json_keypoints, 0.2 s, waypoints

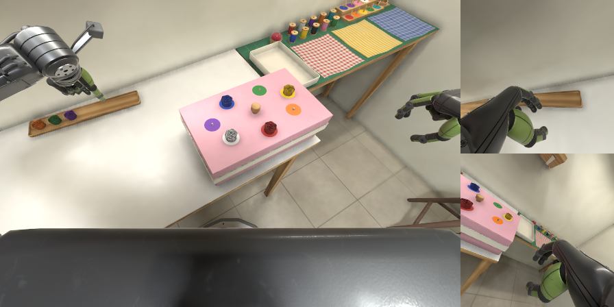R 342 -418 218, 26 1 -96, 93 25 26, 43, tips 15 18 124, 24 76 125, 6 76 125, -10 40 66, -21 39 59. L 496 396 172, 13 -3 -99, -56 -83 -5, 36, tips 15 -21 124, 24 -72 125, 6 -73 125, -10 -40 67, -21 -39 59. Base. Head 0 62. Camera 85 0 564, 47 0 -88, 0 -100 0
{"right": {"points": [310.1, -420.0, 333.9, 312.4, -426.5, 210.0, 371.2, -410.5, 226.3], "thumb": [14.7, 18.0, 123.8], "index": [24.0, 76.0, 125.0], "middle": [6.1, 76.0, 125.0], "ring": [-10.0, 40.4, 66.1], "little": [-21.1, 39.5, 59.3]}, "left": {"points": [479.8, 399.6, 290.4, 480.1, 372.8, 170.1, 511.3, 419.4, 173.0], "thumb": [14.8, -21.3, 124.1], "index": [23.9, -72.0, 125.3], "middle": [6.3, -72.9, 125.5], "ring": [-9.8, -40.2, 66.5], "little": [-20.8, -39.2, 59.5]}, "base": [0.0, 0.0, 0.000], "head": [-0.002, 1.080]}

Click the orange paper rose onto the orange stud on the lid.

{"right": {"points": [310.1, -419.9, 334.5, 312.2, -426.5, 210.5, 371.2, -410.4, 226.9], "thumb": [14.8, 17.7, 123.8], "index": [24.0, 76.1, 125.0], "middle": [6.0, 76.0, 125.0], "ring": [-10.1, 40.4, 66.2], "little": [-20.8, 39.5, 59.3]}, "left": {"points": [475.1, 442.7, 281.7, 479.0, 415.0, 161.6, 504.9, 465.1, 164.2], "thumb": [15.0, -21.2, 124.2], "index": [23.9, -72.0, 125.2], "middle": [6.3, -72.5, 125.2], "ring": [-9.9, -40.2, 66.7], "little": [-21.3, -39.2, 59.3]}, "base": [0.1, -0.1, 0.000]}
